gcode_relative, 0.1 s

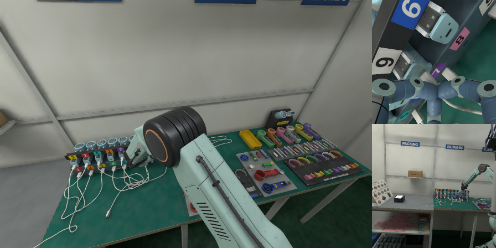R 645 126 94, 63 -17 -76, -74 15 -65, 0, tips 0 -3 130, 6 8 133, -10 6 134. Base. Camera 47 170 731, 71 -38 -59, -47 -88 0

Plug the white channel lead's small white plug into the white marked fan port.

G91 G1 X1.7 Y-0.8 Z0.2 A0.0 B0.0 C0.0 S0.0
